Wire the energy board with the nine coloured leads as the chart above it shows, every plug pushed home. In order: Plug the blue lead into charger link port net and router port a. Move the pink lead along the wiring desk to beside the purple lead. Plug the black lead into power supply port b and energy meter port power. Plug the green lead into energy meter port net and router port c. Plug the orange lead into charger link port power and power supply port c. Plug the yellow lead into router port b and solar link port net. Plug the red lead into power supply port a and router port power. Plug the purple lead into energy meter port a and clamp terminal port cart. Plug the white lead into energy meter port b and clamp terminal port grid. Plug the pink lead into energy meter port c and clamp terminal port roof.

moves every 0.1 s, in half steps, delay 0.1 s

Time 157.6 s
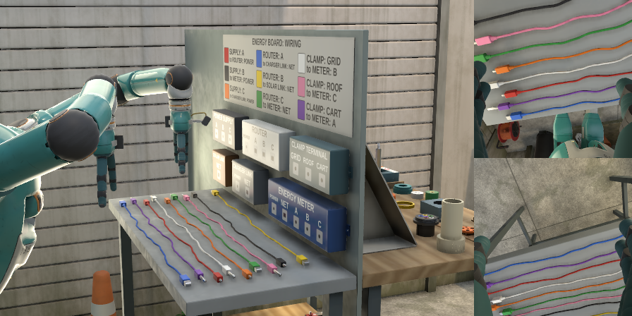C512 R421603621500600500491500600126t500425646i512574647m488574647e423558548 L459603704500600501510501400126t500575645i512426647m488426647e407556756

hold
R500494500e505506502 L500492500e503504501
R500478500e512508507 L500476500e507508501
R498462501499500498500e514502511 L499460498501500497500e509502500
R498452501e512494512 L497450499e508494498
R497452499e507486510 L498450501e506484495
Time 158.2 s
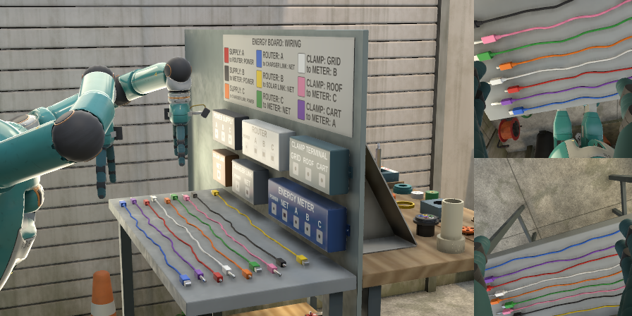C512 R421597621501600500491500600126t500425646i512574647m488574647e425558549 L458596704501600501510501400126t500575645i512426647m488426647e408557756

R500456500500500500500e501478506 L500456500e502478495
R500462500e497476504 L500462500e499474494
R500470500e497480504 L500470500e499476494
R500474500e497486504 L502476499e499482494
R502480499e497492504 L503482501e499488494
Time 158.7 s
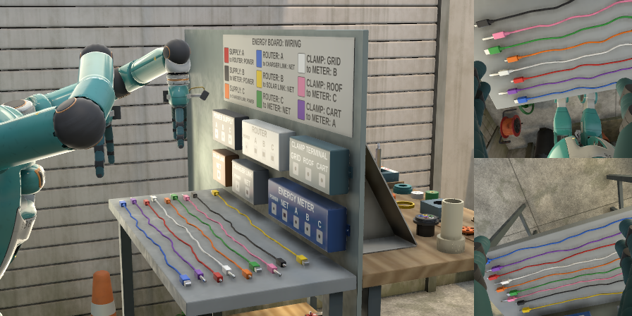C512 R421586621501600500491500600126t500425646i512574647m488574647e426553551 L458585704501600501510501401126t500575645i512426647m488426647e408551755

R503496501501500502500e499502503 L503500501499500503500e502500495
R503504501e500508500
hold
R500496500
hold
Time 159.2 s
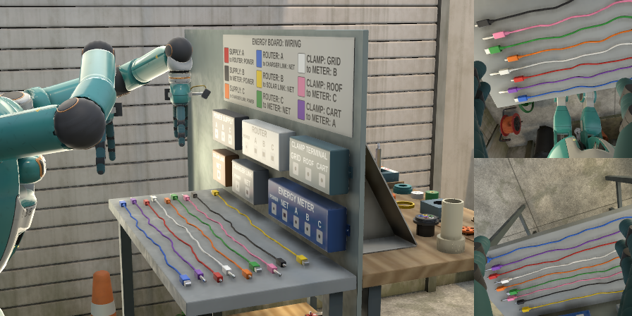C512 R421584621500600500491500600126t500425646i512574647m488574647e426553552 L459585704499600500510500401126t500575645i512426647m488426647e408550754

L500498500
R504500500498506501500
R516504497496518502500
R532508493496534500500e493486494
R549514488492552497500e489476492
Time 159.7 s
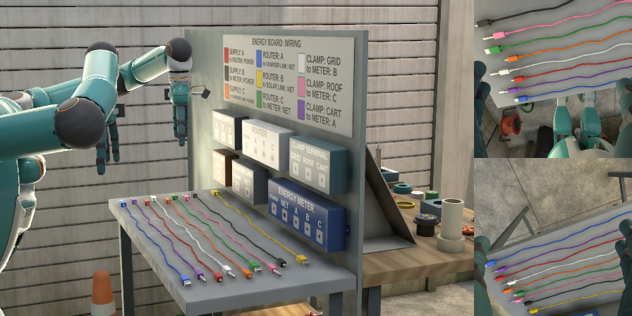C512 R424585621499600498500502600126t500425646i512574647m488574647e426553552 L459585704499600500510500401126t500575645i512426647m488426647e408550754

R563520479490566494500e488476488
R575528467489578492500e487480486
R582526454487586491500e484474485
R584526440487588486500e482474484 Le502504499
R579526429485584483500e480474481
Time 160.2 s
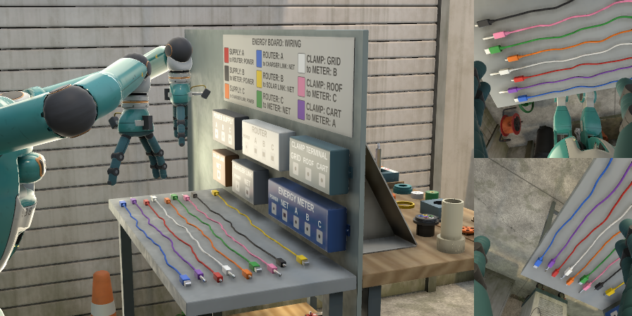C512 R443592611500599487566509574126t500425646i512574647m488574647e423547549 L459584704500600500510500401126t500575645i512426647m488426647e408550754

R570526424485578483500e485482483
R560516427487568482500e486486485
R546514438490552485500e490492487
R531506454492536488500e489488492 Le498496501
R515506475495518494500e494492496
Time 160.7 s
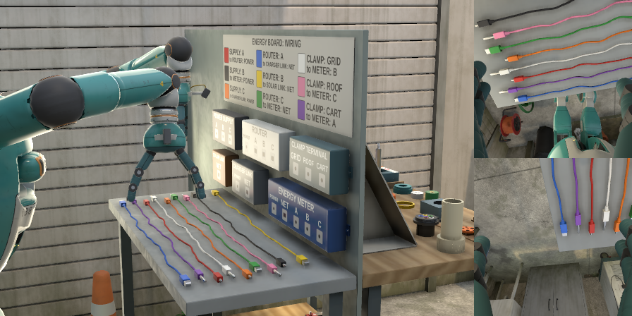C512 R460597592503597475598502519126t500425646i512574647m488574647e418542545 L459584704500600500510500401126t500575645i512426647m488426647e408550754

hold
hold
R498498501500500500500
hold
hold
L498500496498500501500
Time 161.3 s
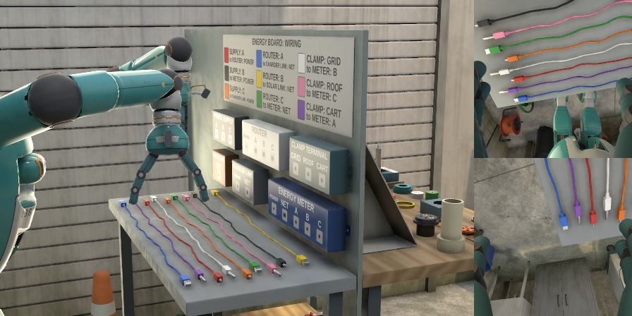C512 R461597590503596473599501514126t500425646i512574647m488574647e417541544 L459585704499600500510500401126t500575645i512426647m488426647e408550754

L497496488494500501500
R500500500 L493492477488498499500e498494501
L491490467484496499500e492490506
L489484459478494500500e492488506
L485480450472492502500e491494509
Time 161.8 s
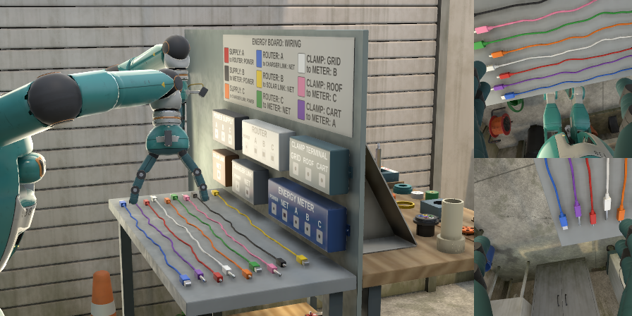C512 R461597590503596473599501514126t500425646i512574647m488574647e417541544 L457583698500600490512490401126t500575645i512426647m488426647e408549754

L479474441467490505500e489488510
L475464434461488506500e487484510
L470452428456486510500e487486510
L463442422453484513500e487488510
L458430420449482518500e483486515
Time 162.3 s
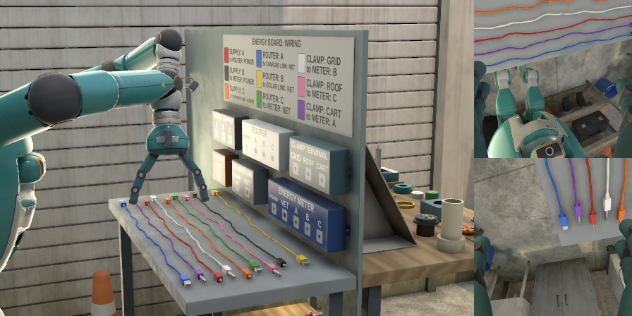C512 R461597590503596473599501514126t500425646i512574647m488574647e417541544 L450573679497590456525458413126t500575645i512426647m488426647e405546757

L456418421447480523500e479482517
L454406427444476531500e481484516
L454390431443476538500e479484517
Re496496502 L456382439442474545500e476482516
Re500500500 L463376451441474553500e473484517
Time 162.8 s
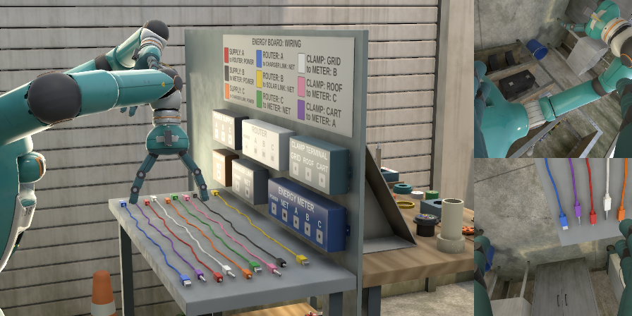C512 R461597590503596473599501514126t500425646i512574647m488574647e417541544 L438546657491554416557434451126t500575645i512426647m488426647e399541760

L470374465442474559500e471484518
L481372478443472562500e471486518
L490372489444472569500e471488518
L502384504447474574500e471490518
L517396516448476578500e469490519
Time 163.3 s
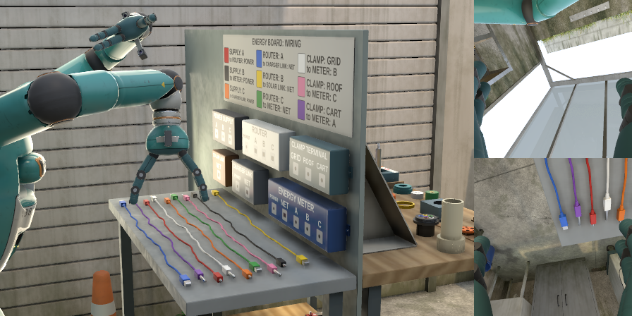C512 R461598590503596473599501514126t500425646i512574647m488574647e417541544 L432509650501500400595469501126t500575645i512426647m488426647e392536765

L526412527449476580500e470490516
L537436536450476581500e470494516
L542456542455476581500
L546478545457478582500
L542496546461478581500
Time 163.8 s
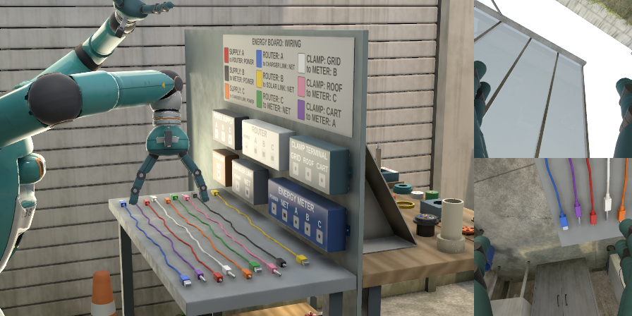C512 R461598590503596473599501514126t500425646i512574647m488574647e418541544 L442490659537471412585549520126t500575645i512426647m488426647e383533769

L540518547465478579500
L533534546467478575500
L528550544470478572500e481504511
L518558542473478568500e481504511
L510564540477480564500
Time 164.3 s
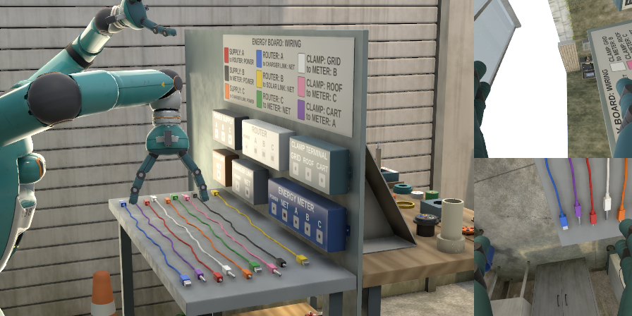C512 R461597590503596473599501514126t500425646i512574647m488574647e417541544 L452498672572486432526596507126t500575645i512426647m488426647e375532773

L501564535481482558500
L494566529486482553500
L490560525489482547500
L486554522490484540500
L485548520491488533500
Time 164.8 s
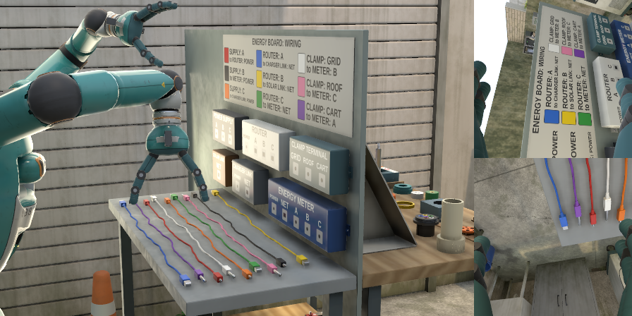C512 R461597590503596473599501514126t500425646i512574647m488574647e417541544 L451516681582516446475596491126t500575645i512426647m488426647e370532775

L485540516493490528500
L488530512497492521500
L492520506498494514500
L495510504499498507500
hold
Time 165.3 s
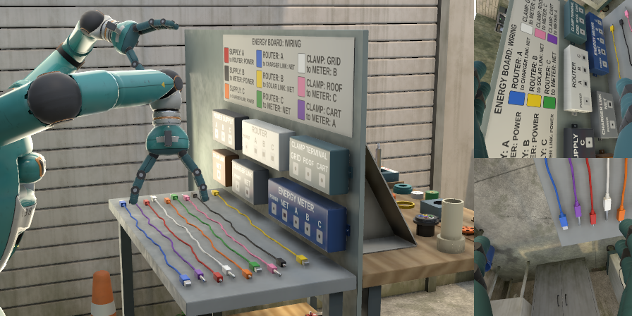C512 R461597590503596473599501514126t500425646i512574647m488574647e417541544 L448525685581531451457589483126t500575645i512426647m488426647e367532776

L500500500501500502500
hold
hold
hold
B501497503
B503491507
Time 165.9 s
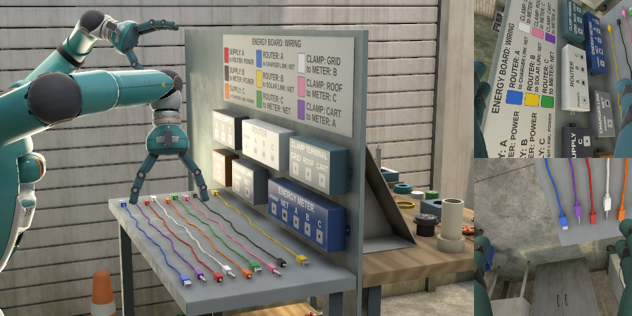C512 R461597590503596473599501514126t500425646i512574647m488574647e417541544 L448526685581532451456588484126t500575645i512426647m488426647e367532776

B505485512
B506480516
B508476520
B509472523
B510469526
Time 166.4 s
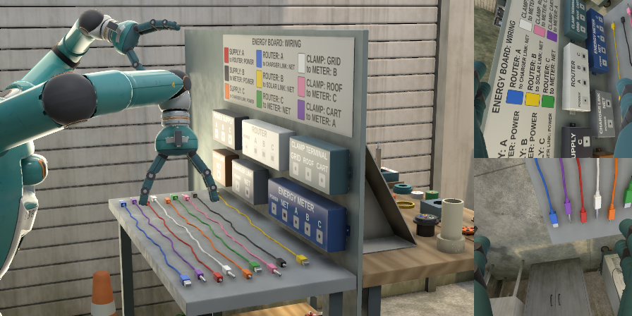C512 R467597588504596473598501519126t500425646i512574647m488574647e426541541 L450526682583532455457588482126t500575645i512426647m488426647e365532769

B511466528
B512465529
B512465529
B511467528
B511469526
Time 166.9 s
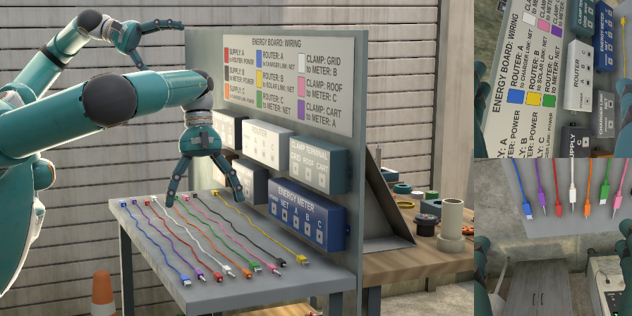C512 R481597585507596474595501530126t500425646i512574647m488574647e445541534 L454526677588532464459588477126t500575645i512426647m488426647e360532755

B510471524
B508474522
B507478519
B506483514
B504488510
